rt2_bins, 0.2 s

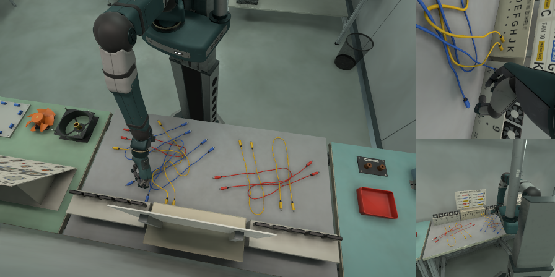R 621 138 52, 53 -40 -75, 47 87 -14, 14, tips 17 26 107, 18 68 108, 7 43 74. Base. Camera 683 533 943, -38 -22 -90, -48 88 -1

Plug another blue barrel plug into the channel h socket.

0 131 108 121 142 122 109 217 128 128 128 128 128 128 128 128 128 128 128 128
